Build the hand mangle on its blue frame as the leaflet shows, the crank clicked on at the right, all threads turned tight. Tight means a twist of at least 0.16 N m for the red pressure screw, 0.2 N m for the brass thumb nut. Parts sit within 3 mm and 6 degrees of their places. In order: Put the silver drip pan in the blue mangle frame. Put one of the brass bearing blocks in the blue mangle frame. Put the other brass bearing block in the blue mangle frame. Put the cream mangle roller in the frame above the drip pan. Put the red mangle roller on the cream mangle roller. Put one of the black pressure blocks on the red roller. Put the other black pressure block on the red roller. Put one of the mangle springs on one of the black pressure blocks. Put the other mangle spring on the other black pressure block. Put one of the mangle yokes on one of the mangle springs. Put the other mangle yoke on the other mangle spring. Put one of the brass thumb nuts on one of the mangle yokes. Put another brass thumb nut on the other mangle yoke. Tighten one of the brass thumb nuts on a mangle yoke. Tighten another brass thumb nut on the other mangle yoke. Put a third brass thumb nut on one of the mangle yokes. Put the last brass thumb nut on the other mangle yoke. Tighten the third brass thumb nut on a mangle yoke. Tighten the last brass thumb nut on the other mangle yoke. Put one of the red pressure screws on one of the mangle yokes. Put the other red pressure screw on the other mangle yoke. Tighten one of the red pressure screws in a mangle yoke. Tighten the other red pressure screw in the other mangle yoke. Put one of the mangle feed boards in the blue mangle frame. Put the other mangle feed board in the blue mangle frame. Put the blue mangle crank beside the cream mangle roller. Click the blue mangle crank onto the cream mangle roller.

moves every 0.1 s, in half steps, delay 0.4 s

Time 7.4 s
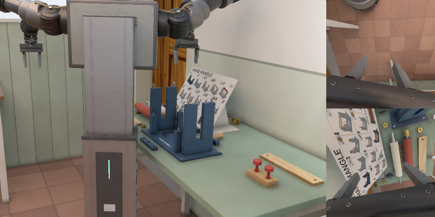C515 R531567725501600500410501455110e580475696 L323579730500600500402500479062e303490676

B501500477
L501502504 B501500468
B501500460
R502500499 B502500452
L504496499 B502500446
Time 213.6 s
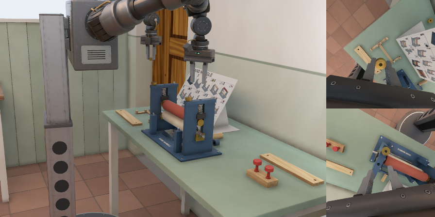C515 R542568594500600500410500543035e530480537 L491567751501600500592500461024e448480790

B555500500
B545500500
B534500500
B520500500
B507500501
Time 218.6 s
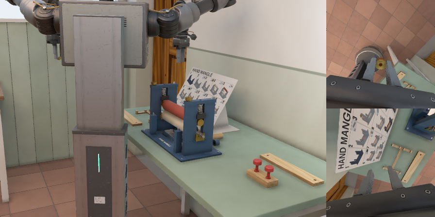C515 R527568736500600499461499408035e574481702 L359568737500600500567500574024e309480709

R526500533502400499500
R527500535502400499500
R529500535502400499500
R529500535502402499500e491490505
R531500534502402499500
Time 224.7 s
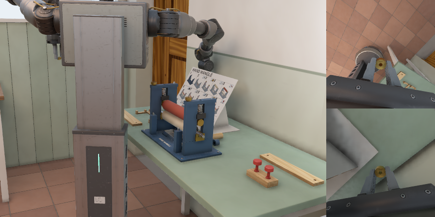C515 R564627771500600500506500600024e564520720 L359568737500600500567500574024e309480709

R479376507500494500500
R472374503500492500500
R458384495497484499500
R443394488497478499500
R430416482498474501500
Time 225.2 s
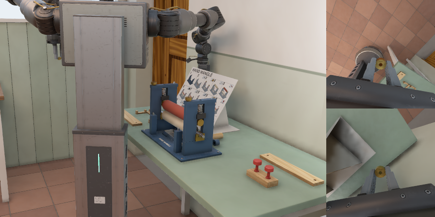C515 R560600775500600500505500600024e565502719 L360568737500600500567500574024e309480709

R425438479500472500500
R444464483500478500500e487468498
R466482488498488501500e491480499
R485496494499494503500e494492502
R496500499
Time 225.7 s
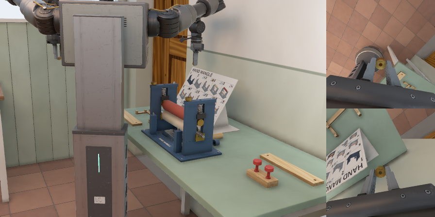C515 R546573773500600500487500599024e563486716 L359568737500600500567500574024e309480709

hold
hold
hold
hold
R498500501
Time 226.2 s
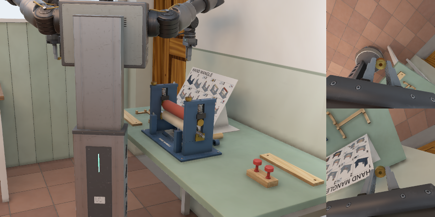C515 R539570771500600500478500598024e562483716 L360568737500600500567500574024e309480709

R498500501
hold
hold
hold
B497500495
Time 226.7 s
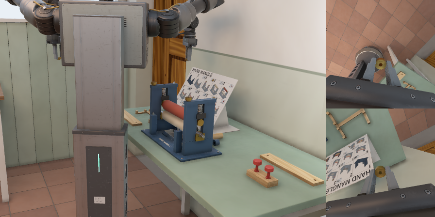C515 R539570771500600500478500598024e561483716 L359568737500600500567500574024e309480709

B490500485
B483500472
R506498492 L504496494 B477501461
B471501451
B465502443
R501498496 L501498497 B461502435
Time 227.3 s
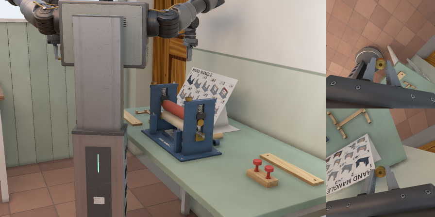C515 R544570764500600499482501598024e564483707 L363569737500600500570500571024e312480710

B458503430
B455503426
L499498498 B452503423
B451504421
B451504419
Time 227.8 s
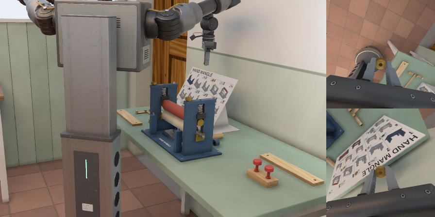C515 R569570718500600500504500600024e576483658 L387568732500600500584500554024e331480718

B453504423
B454503427
B457503432
B462503438
R499498503 B467502446
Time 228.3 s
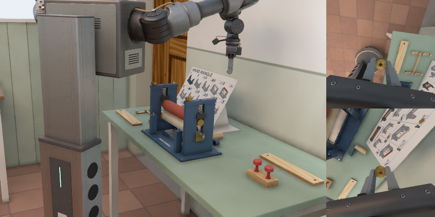C515 R584570657500600500531500595024e574483592 L412568719500600500595500530024e356480720

B472502456
R500500506 L499502504 B479501466
B485501476
L498502505 B492501487
R500500506
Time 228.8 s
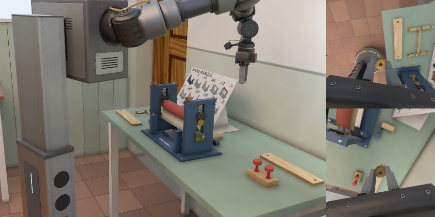C515 R583570599500600501553500585024e560483544 L431568701500600500600500505024e375480717

hold
hold
hold
hold
hold
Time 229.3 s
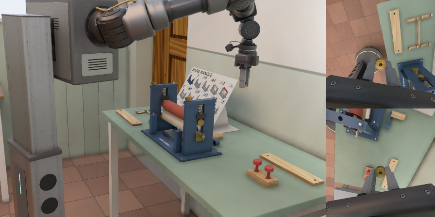C515 R580569589500600500557500582024e555483535 L433568698500600500600500501024e378480716

hold
R501500502
hold
hold
R482502504500492500500 L514500493500488500500 B500500500
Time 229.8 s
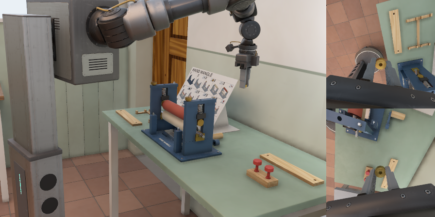C515 R581569589500600500557500582024e555483535 L434568698500600500600500501024e379480716

R462504513500480500500 L536500488500474500500
R433510525500462500500 L569502479500452500500
R410516535500450500500 L597506469500432500500
R400518536500446500500 L616508462500420500500
R406518534501448502500 L624510460500414500500e626500467
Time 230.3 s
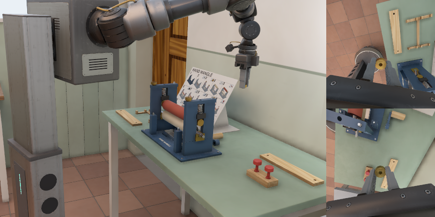C515 R577570590500600500552500586024e555483535 L437568697500600500600500510024e383479716

R431512526501462502500 L624510460500412500500
R456506515501478502500 L626512459502412499500
R481502506500490500500 L625512457501412497500
L627512457501410497500e611514437
L624510460501412497500e606508426
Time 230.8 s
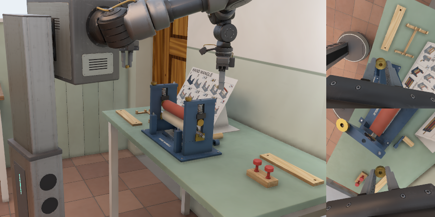C515 R556574598500600500513500599024e554482541 L464570688499600500574501567024e414479709

L624508462502412499500e603520418
R499498498 L615506465499418498500e592532422
L601506468499428498500e578532425
L569502480501450497500
L540500488502470499500
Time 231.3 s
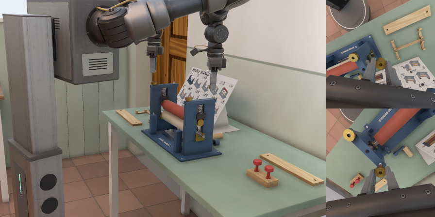C515 R552575600500600500506500600024e554482542 L500573676499600500495500600024e444485691

L516498497502486499500
hold
L499500503499500498500
hold
hold
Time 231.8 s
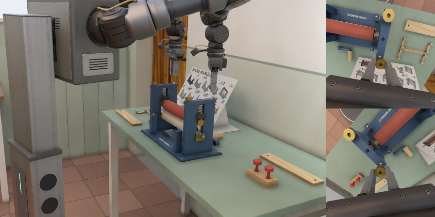C515 R552575599500600500506500600024e554482542 L516574671499600500456500590024e457490678

L500498500
hold
R499500498
L500498500
hold
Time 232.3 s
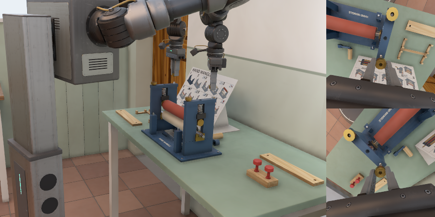C515 R552575599500600500506500600024e554482542 L516574671500600500456500590024e457490678

R500498500
L498498501
hold
R500506500 L498506501
R500518500501500502500 L498518501
R500528500 L499528503
R502532499 L501534502
R500530500 L501530502
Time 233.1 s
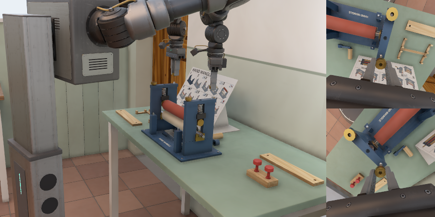C515 R552575599500600500506500600024e554482542 L516575671500600500456500590024e457490678

R500522500 L500522500
R498512501 L498510501
L500508500
hold
hold
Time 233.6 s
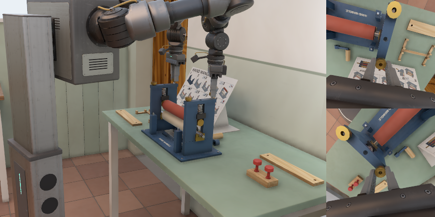C515 R553582599500600501506499600024e556487543 L516582672500600500456500590024e457495679

R498502501
R498490501
R500474500
R500462500
R500466500e490472497
R500480500
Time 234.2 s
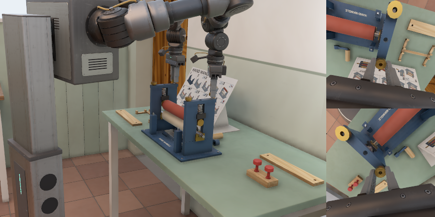C515 R552580599499600500506500600024e556487543 L516582671500600500456500590024e457495679

R501490502
hold
hold
hold
hold
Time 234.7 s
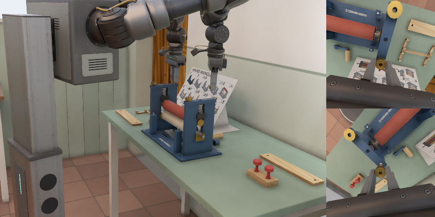C515 R552574599499600500506500600024e554482542 L516582671500600500456500590024e457496679

L501502502500500500500
R501502502
hold
R501500502
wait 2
R501512502
R501526502
R501534502498500501500
R500534500
R500526500
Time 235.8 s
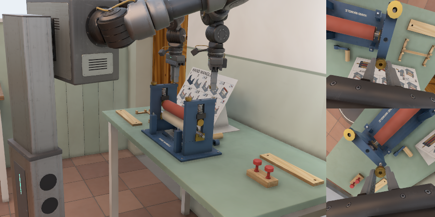C515 R552575600499600500506500600024e554482542 L516582671500600500456500590024e458496679

R500518500
hold
R502504499
hold
hold
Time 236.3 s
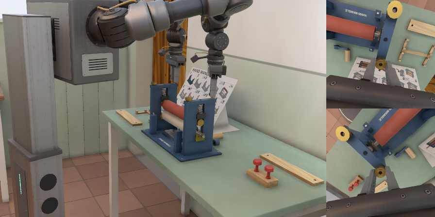C515 R552583600499600500506500600024e555487544 L516582671500600500456500590024e458496679

R502504499500548500500 L500502500500546500500
R501504497500594500500 L500502500500590500500e501478491
R501504497500616500500 L500502500500610500500
R501504497498618501500 L501502502500612500500
R502504499498618501500e504514499 L501502502500614500500e501472485
R502504499498616501500 L501502502500612500500
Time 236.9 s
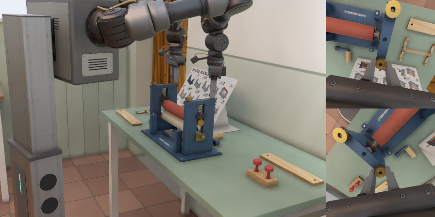C515 R552583600499600500528500596024e556488544 L516582671500600500476500597024e458493678

R500504500498618501500 L501502502500612500500e502490493
R500504500498618501500e501502502 L501502502500612500500e500500500
R500504500498618501500e498494505 L501502502500612500500e502502499
R503504501498616501500 L501502502500612500500e500500500
R503504501499618503500 L501502502500612500500e500500500
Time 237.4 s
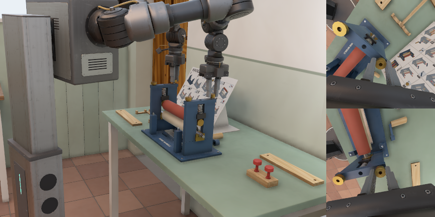C515 R552583599500600500599500513024e557492542 L516582671500600500577500564024e458488675

R503504501499618503500e499502503 L501502502500612500500e500498500
R503504501498618501500e498494505 L501502502500612500500e500500500
R503504501498616501500 L501502502500612500500e501504502
R504504501498616501500 L501502502500612500500e501504502
R504504501498618501500e499498504 L501502502500612500500e499500503
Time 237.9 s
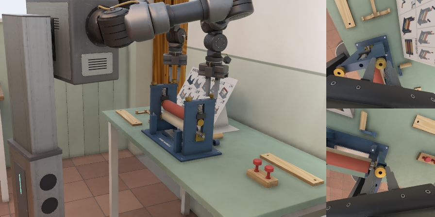C515 R551583599500600500568500427024e557492543 L516582671500600500597500477024e458488675

R504504501498618501500e498492505 L501502502500610500500e500498500
R504504501498618501500 L501502502500612500500e500500500
R504504501498618501500 L501502502500612500500e498498501
R504504501498616501500e499496503 L501502502500612500500e500498500
R504504499498616501500 L501502502500612500500e500500500
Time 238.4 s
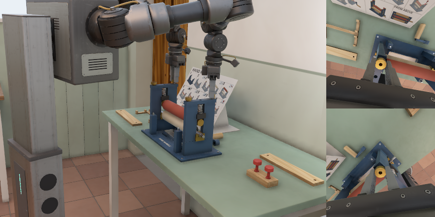C515 R551583600499600500460500408024e557491543 L516582671500600500521500402024e458488675

R506504498498618501500 L501502502500612500500e502502499
R504504499499618503500e500504500 L501502502500612500500e501504502
R504504499499618503500e497492503 L501502502500612500500e501504504
R504504499498618501500 L501502502500612500500
R504504499498610501510 L500502500500604500510
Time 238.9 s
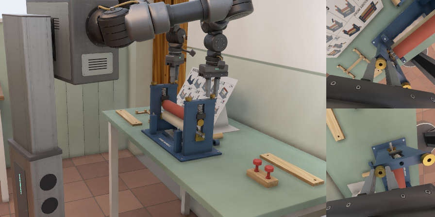C515 R552583600500600500402500479024e557492543 L516582671500600500435500424024e458487675

R504504499499570503500 L500502500500566500500
R502504499499530503500 L500502500500528500500
hold
hold
hold
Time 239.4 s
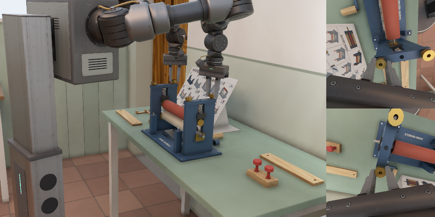C515 R552583600500600500430500572034e557493543 L516583672500600500401500511024e458485674

hold
hold
hold
hold
hold
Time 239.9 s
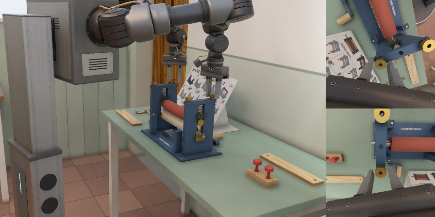C515 R552584600499600499435500576034e557494543 L516583672500600500401500517034e458485674

L500500500
R497498499 L500502500
hold
hold
hold
R500500500502452499500e496488501 L498500501500460500500
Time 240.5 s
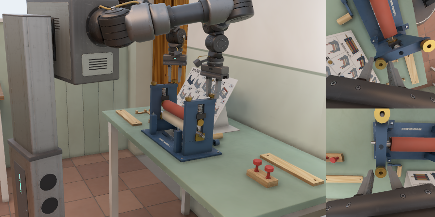C515 R552584600499600499435500576034e557494543 L516583672500600500401500516034e458485674

R500500500502406499500 L498500501500420500500
R498498501502386499500 L500500500500402500500
R498500501500386500500e496484506 L500500500500400500500
R500500500500384500500 L500500500500402500500
R500498500502384499500 L500500500500402500500
R499500498502384499500e495484504 L500500500500400500500
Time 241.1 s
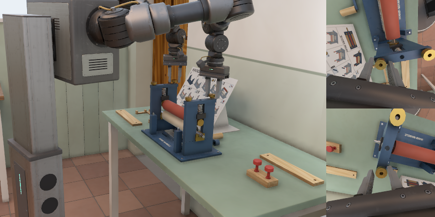C515 R552583600499600500409499541034e557491543 L516583672500600500402500479034e458488676

R499500498502386499500 L500500500500402500500
R500498500502384499500 L498500501500402500500
R498500501500384500500 L498500501500402500500e501508502
R498500501499384498500e499500503 L500500500500402500500e502498499
R500500500502384499500 L499498498500402500500e501496497
